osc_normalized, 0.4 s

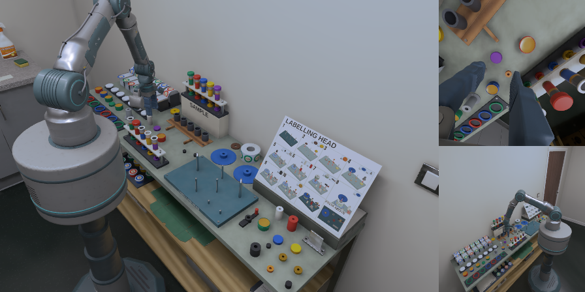R 508 269 999, -1 0 -100, -89 -46 1, 50. Base. Camera -286 -1028 1902, 57 56 -60, 71 -70 2

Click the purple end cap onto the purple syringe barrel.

[0.172, 0.045, -0.433, 0.006, 0.005, 0.333, -0.12, 0.000, 0.000, 0.000]
